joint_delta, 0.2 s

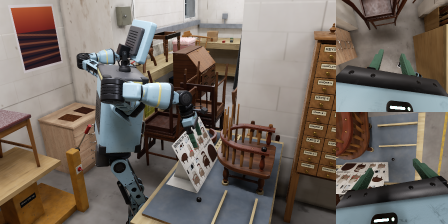R joints 52 134 -46 132 -78 59 47, 245 -539 1154, 29 -19 -94, -56 -83 -1, 110. L joints 76 137 -62 124 -74 69 14, 183 600 1163, 33 12 -94, 37 -93 1, 46. Torso joints 508. Base. Camera -230 -1531 1755, 29 87 -39, 94 -33 -2

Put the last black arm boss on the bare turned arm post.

R498499502500499501502500 L499498500499499500501500 B500505463
